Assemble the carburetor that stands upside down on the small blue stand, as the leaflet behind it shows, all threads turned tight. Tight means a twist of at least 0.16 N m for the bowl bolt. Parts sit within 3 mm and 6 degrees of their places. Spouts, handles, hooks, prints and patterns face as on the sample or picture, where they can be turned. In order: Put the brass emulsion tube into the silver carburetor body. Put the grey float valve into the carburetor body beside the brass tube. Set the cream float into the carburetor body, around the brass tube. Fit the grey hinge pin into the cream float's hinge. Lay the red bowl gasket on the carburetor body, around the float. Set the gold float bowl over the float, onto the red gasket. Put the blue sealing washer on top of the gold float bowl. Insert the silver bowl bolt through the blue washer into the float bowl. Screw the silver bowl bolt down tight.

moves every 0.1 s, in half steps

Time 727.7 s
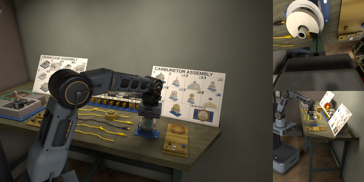C521 R518608417500600499596499472001e455542363

R500496496
R499492491
R500488489
R502484490
R504480491
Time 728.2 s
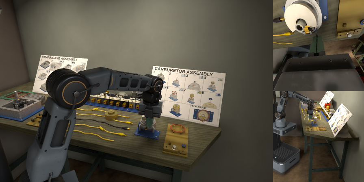C521 R518606415500600499596500472001e454541361

R505482491
R504490495
R501496498
hold
hold
hold
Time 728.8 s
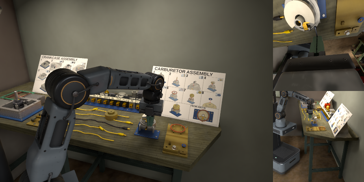C521 R518603414500600499596500472001e453541361

R506500496500502500500
R511500489500504500500
R512502490502512501500
R512508492504520500500
R513512494506528500500
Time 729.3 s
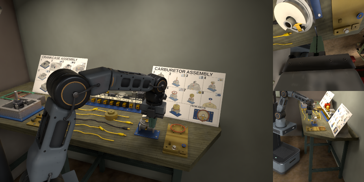C521 R521605412500600501592500461001e454541360

R512512496508534501500
R512512496506536500500
R510512497507534498500
R510514497507534498500
R511514498508536501500
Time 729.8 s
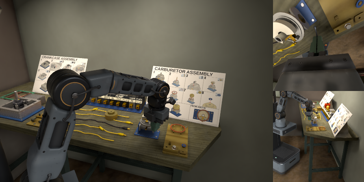C521 R524608411502600508574504433001e455541359

R511514498508536501500
R510514497506534500500
R509514499507534498500
R511514500507534498500
R511514498508534501500
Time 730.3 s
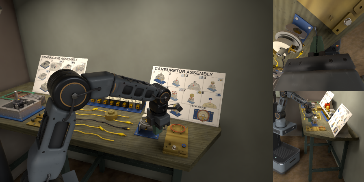C521 R527612410506599514548509413001e455541358

R511514498508534501500
R511514500506536500500
R509514499507536498500
R509516499507534498500
R509514499508534501500
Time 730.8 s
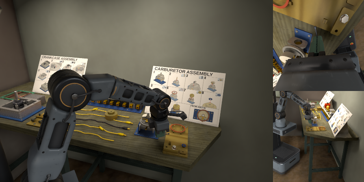C521 R529616410512598518517515403001e455541358

R511514500508534501500
R511514498507534498500
R510516497507534498500
R509514499506534500500
R509512499506530500500
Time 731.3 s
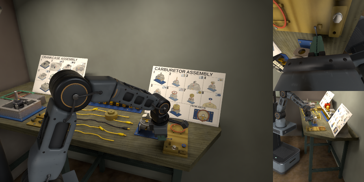C521 R532620410518596519485522404001e456541358

R506512500506526500500
R504508500504518500500
R504504500502510501500
hold
R500500500500502500500
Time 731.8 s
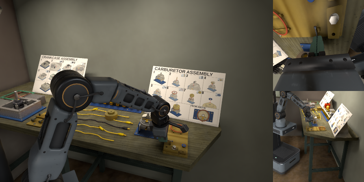C521 R533622410520596520473525407001e457541358

hold
R500500500
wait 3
R500504500
R500508500
R497510501
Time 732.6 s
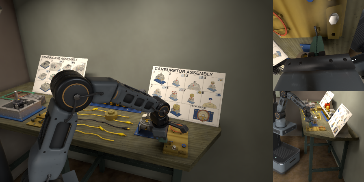C521 R533623410520596520473525407001e457541359

R497508501
hold
hold
hold
R500500500500500500510
R500500500500500500509
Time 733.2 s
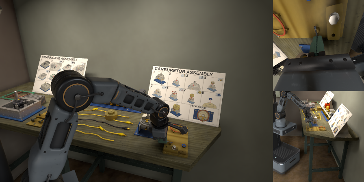C521 R533624410520596519473525407001e457541359

hold
hold
hold
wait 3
R500490500
R501478498501500498500
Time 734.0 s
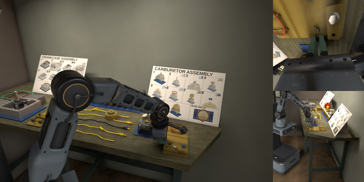C521 R533623410520596519473525407009e457541359

R508474495503502493500
R519476490505504487503
R529482485507506481500
R535490481509508476500
R533496480510508474500
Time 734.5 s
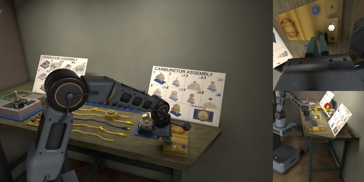C521 R539618407535591523473534410012e454540356

R530498482507506477500
R522498487504504482500
R514500492504504489500
R506500496
R503500499
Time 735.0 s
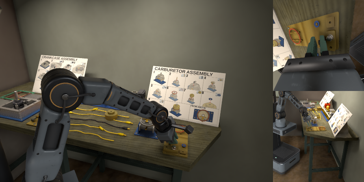C521 R544618404548584526475541412012e452539354

hold
hold
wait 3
R506508502
R511518506500502500500
R512520507
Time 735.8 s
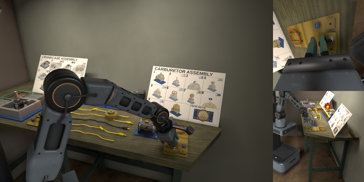C521 R545619404548584526475541413012e454540355

R511518506
R506510502
R502504501
hold
R500500500500500500497
hold
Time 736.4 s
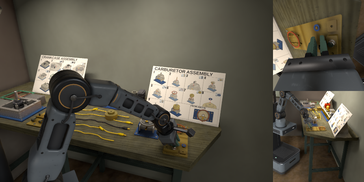C521 R547622405548584525474541413012e456541356

hold
hold
R500500500500500500497
hold
hold
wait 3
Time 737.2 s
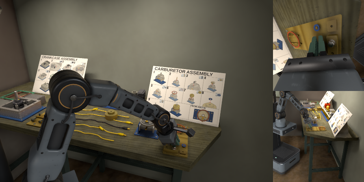C521 R546622405548584525474541413005e456541356

R500490500
R497478501
R488464510505500498500
R474456522510500497500
R456450537512498496500
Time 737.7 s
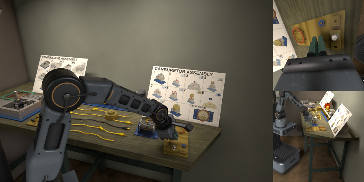C521 R544615408549582528474545414005e452539354

R444450547514498497500
R442460547516500497500
R449472539514500497500
R464488527510498497500
R478498518505498498500
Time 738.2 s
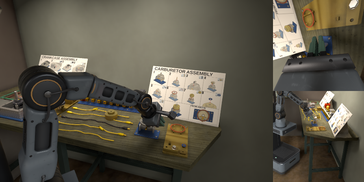C521 R530605418552576538477556420005e442537350

R490502509
R497500503502500501500
hold
hold
hold
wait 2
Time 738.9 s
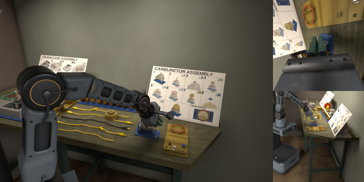C521 R529606419552576540477557421005e441537350

R495500502500502500500
R490500505500504500500
R488500504
R489500502
R488500504
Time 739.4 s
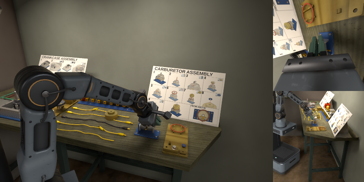C521 R527606420553576539476557421005e440536350

R485500505
R483500506
R483500504
R486500503
R489500502
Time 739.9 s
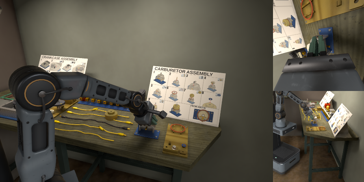C521 R522606421553576539476557421005e438536349

R493500502
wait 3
R497502501499500502510
R497502501499500502504
hold
hold
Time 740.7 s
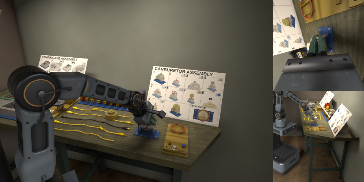C521 R522606422552576538475557421008e438536348

R497500501
hold
hold
R493492497
R486484493498498499500
R485472490496494499500
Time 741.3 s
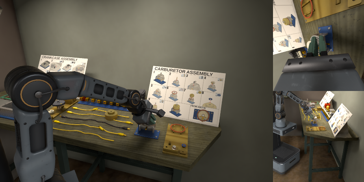C521 R520604421553576538476556420008e437536347

R490466492494488500500
R512472502490480498500
R533482515486474497540
R544494521484472496540
R545500523483470494540
